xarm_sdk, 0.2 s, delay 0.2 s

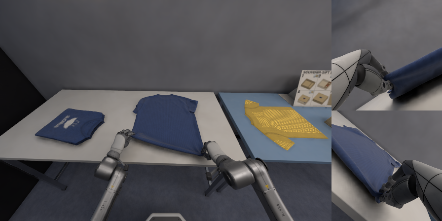R 454 -215 48, 34 4 -94, 93 13 34, 0, tips 17 40 135, 26 52 135, 7 56 138, -11 52 131. L 572 216 56, 82 -21 -53, -52 13 -85, 0, tips 18 -44 134, 26 -55 136, 6 -53 136, -11 -51 131. Base. Head 0 42. Camera 136 -1 651, 74 0 -67, 0 -100 0
right.set_servo_cartesian([454.2, -215.5, 47.6, 160.2, 0.2, 97.6])
right.set_gripper_position(0)
right.move_thumb(16.7, 39.6, 134.9)
right.move_index(25.8, 52.4, 135.2)
right.move_middle(6.5, 55.8, 137.5)
right.move_ring(-11.3, 51.5, 131.3)
left.set_servo_cartesian([571.7, 216.2, 55.7, -122.0, -0.2, -104.2])
left.set_gripper_position(0)
left.move_thumb(17.5, -44.5, 134.2)
left.move_index(26.4, -55.4, 136.1)
left.move_middle(5.9, -52.8, 136.1)
left.move_ring(-11.1, -51.0, 131.4)
base.move(0.0, 0.0, 0.0)
head.move(0.0, 41.9)

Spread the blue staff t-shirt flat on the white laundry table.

right.set_servo_cartesian([452.3, -216.9, 42.5, 161.7, -0.1, 97.6])
right.set_gripper_position(410)
right.move_thumb(12.4, 14.0, 134.0)
right.move_index(26.2, 85.5, 135.2)
right.move_middle(6.3, 85.1, 135.4)
right.move_ring(-11.3, 86.0, 131.6)
left.set_servo_cartesian([567.9, 217.7, 52.8, -123.1, 0.1, -104.4])
left.set_gripper_position(401)
left.move_thumb(12.7, -14.1, 133.7)
left.move_index(25.0, -85.2, 135.2)
left.move_middle(6.1, -83.9, 135.3)
left.move_ring(-11.1, -83.8, 132.3)
base.move(-0.2, 0.0, 0.0)
head.move(0.0, 41.8)
